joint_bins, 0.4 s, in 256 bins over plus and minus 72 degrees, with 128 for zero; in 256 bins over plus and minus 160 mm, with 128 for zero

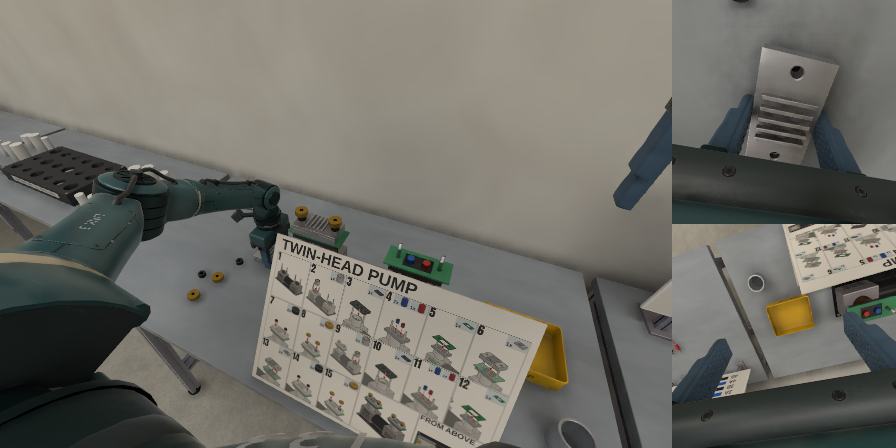R joints 135 35 -103 99 -52 98 -118, 393 -137 477, 0 0 -100, 0 100 0, 110. L joints 69 49 -100 51 96 -62 -85, 517 459 16, -1 0 -100, 100 5 -1, 56. Torso joints 452. Base. Head 29 40. Camera 104 40 609, 67 37 -64, 48 -88 0

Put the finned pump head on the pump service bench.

128 128 128 128 128 128 128 255 128 128 128 128 128 128 128 159 128 128 128 128 128 128
